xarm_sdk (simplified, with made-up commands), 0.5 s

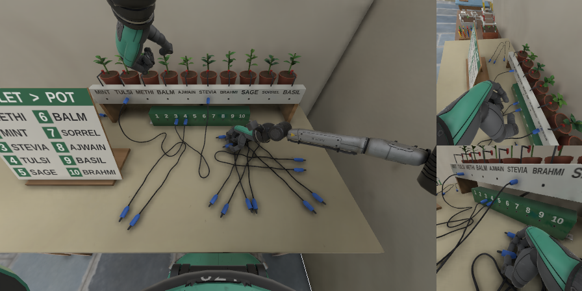R 534 -41 8, -18 56 -81, 94 34 2, 2, tips 19 34 107, 19 56 109, 7 45 63, -10 42 56, -22 42 51. L 545 149 340, 61 -30 -73, -5 -94 34, 14, tips 17 -27 106, 17 -67 107, 6 -43 74, -10 -40 66, -22 -39 59. Base. Head 0 43. Camera 137 0 490, 64 0 -77, 0 -100 0
right.set_servo_cartesian([534.5, -40.5, 7.6, 178.5, -35.8, 110.7])
right.set_gripper_position(14)
right.move_thumb(19.0, 33.8, 107.0)
right.move_index(18.7, 56.0, 108.9)
right.move_middle(6.6, 44.8, 63.1)
right.move_ring(-9.9, 42.3, 55.7)
right.move_little(-21.8, 41.9, 51.0)
left.set_servo_cartesian([544.9, 148.8, 340.1, 154.8, -36.3, 12.4])
left.set_gripper_position(121)
left.move_thumb(17.0, -26.7, 106.2)
left.move_index(17.5, -67.4, 107.5)
left.move_middle(6.4, -43.5, 74.2)
left.move_ring(-10.1, -40.0, 66.0)
left.move_little(-21.6, -39.4, 59.3)
base.move(0.0, 0.0, 0.0)
head.move(0.1, 42.9)

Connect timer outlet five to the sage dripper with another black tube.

right.set_servo_cartesian([549.6, -47.6, 78.5, 178.8, -36.5, 110.9])
right.set_gripper_position(0)
right.move_thumb(19.0, 45.8, 101.0)
right.move_index(20.7, 43.0, 101.9)
right.move_middle(6.6, 45.8, 62.5)
right.move_ring(-10.0, 42.5, 55.5)
right.move_little(-22.0, 41.7, 50.3)
left.set_servo_cartesian([544.6, 149.8, 340.2, 154.8, -36.3, 12.4])
left.move_thumb(17.0, -26.5, 106.0)
left.move_index(17.5, -67.2, 107.4)
left.move_middle(6.3, -43.7, 73.7)
left.move_ring(-10.2, -39.9, 65.9)
left.move_little(-21.2, -39.4, 59.1)
base.move(0.0, -0.1, 0.0)
